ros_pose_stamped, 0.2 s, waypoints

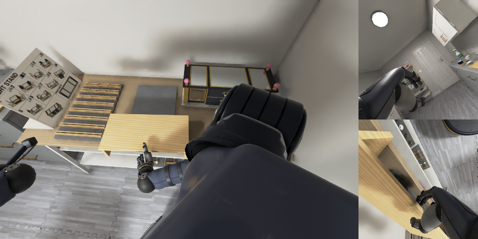R 417 -255 93, 78 -62 0, 0 0 -100, 34, tips 15 22 124, 24 71 125, 6 71 125, -10 40 66, -21 39 59. L 686 161 355, 65 36 -67, -59 -32 -74, 30, tips 15 -24 125, 24 -69 126, 6 -69 125, -10 -40 66, -21 -39 60. Base. Head -57 55. Camera 90 -61 824, 32 -48 -82, -83 -55 0
right_pose: {position: {x: 0.4167, y: -0.2555, z: 0.0935}, orientation: {x: -0.307, y: 0.636, z: -0.637, w: 0.309}}
right_gripper: {position: 0.0338}
right_thumb: {thumb_x: 0.0148, thumb_y: 0.0221, thumb_z: 0.1243}
right_index: {index_x: 0.0236, index_y: 0.0709, index_z: 0.1251}
right_middle: {middle_x: 0.0062, middle_y: 0.0711, middle_z: 0.1254}
right_ring: {ring_x: -0.0097, ring_y: 0.0400, ring_z: 0.0656}
right_little: {little_x: -0.0213, little_y: 0.0387, little_z: 0.0593}
left_pose: {position: {x: 0.6859, y: 0.1607, z: 0.3555}, orientation: {x: -0.785, y: 0.466, z: -0.206, w: 0.352}}
left_gripper: {position: 0.0297}
left_thumb: {thumb_x: 0.0148, thumb_y: -0.0244, thumb_z: 0.1248}
left_index: {index_x: 0.0240, index_y: -0.0692, index_z: 0.1256}
left_middle: {middle_x: 0.0065, middle_y: -0.0691, middle_z: 0.1251}
left_ring: {ring_x: -0.0098, ring_y: -0.0401, ring_z: 0.0658}
left_little: {little_x: -0.0211, little_y: -0.0389, little_z: 0.0597}
base: {forward: 0.0000, left: 0.0000, turn_left: 0.000}
head: {pan: -0.988, tilt: 0.960}

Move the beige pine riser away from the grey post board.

right_pose: {position: {x: 0.4298, y: -0.2654, z: 0.0934}, orientation: {x: -0.307, y: 0.636, z: -0.637, w: 0.308}}
right_thumb: {thumb_x: 0.0150, thumb_y: 0.0225, thumb_z: 0.1242}
right_middle: {middle_x: 0.0062, middle_y: 0.0706, middle_z: 0.1253}
right_ring: {ring_x: -0.0097, ring_y: 0.0400, ring_z: 0.0658}
right_little: {little_x: -0.0211, little_y: 0.0387, little_z: 0.0593}
left_pose: {position: {x: 0.6858, y: 0.1611, z: 0.3555}, orientation: {x: -0.785, y: 0.466, z: -0.206, w: 0.352}}
left_gripper: {position: 0.0294}
left_thumb: {thumb_x: 0.0148, thumb_y: -0.0246, thumb_z: 0.1248}
left_index: {index_x: 0.0240, index_y: -0.0693, index_z: 0.1255}
left_middle: {middle_x: 0.0065, middle_y: -0.0692, middle_z: 0.1250}
left_ring: {ring_x: -0.0098, ring_y: -0.0400, ring_z: 0.0658}
left_little: {little_x: -0.0208, little_y: -0.0388, little_z: 0.0597}
head: {pan: -0.987, tilt: 0.960}
